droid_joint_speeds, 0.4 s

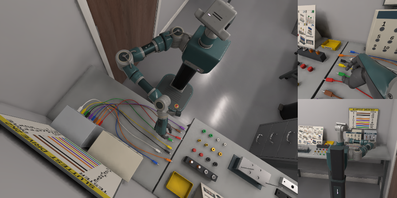R joints 87 32 -91 109 -130 51 -78, 549 112 67, -2 60 -80, 100 3 0, 9, tips 16 30 124, 16 64 125, 6 43 74, -10 40 66, -21 39 60. Torso joints 599. Base. Camera 704 -1 1003, -28 -11 -95, -55 84 6

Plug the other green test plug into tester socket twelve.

[-0.08, 0.00, -0.03, -0.01, -0.10, -0.04, 0.03, 0.91, 0.000, 0.000, 0.000, 0.000, 0.000, 0.000, 0.000, 0.000, 0.000, 0.000, 0.000, 0.000, 0.000, 0.000, 0.000, 0.000, 0.000, 0.000, 0.000]
